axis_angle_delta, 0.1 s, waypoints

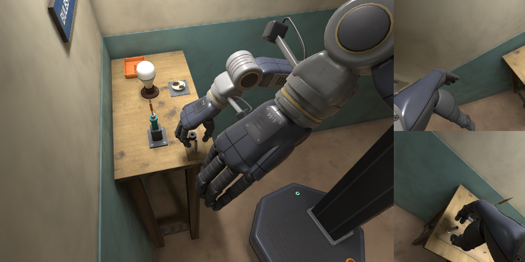R 457 -276 59, 0 0 -100, 98 -20 0, 33, tips 15 23 125, 23 71 126, 6 71 125, -10 40 66, -21 39 59. L 492 -49 274, 0 0 -100, -100 0 0, 96, tips 15 12 123, 21 -106 124, 4 -106 125, -13 -107 122, -28 -104 102. Base. Camera 628 101 619, -26 -57 -78, -91 42 0

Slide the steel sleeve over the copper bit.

right position: 0.0 -0.1 -1.1; rotation: 0.29 -0.95 0.07 0.8; gripper: 3.0; thumb: 0.0 0.2 0.0; index: 0.0 -0.2 0.0; middle: 0.0 -0.1 0.0; little: 0.0 0.0 0.0
left position: 0.0 0.0 0.0; rotation: -0.40 -0.91 -0.09 0.1
base: 0.0 0.0 0.0
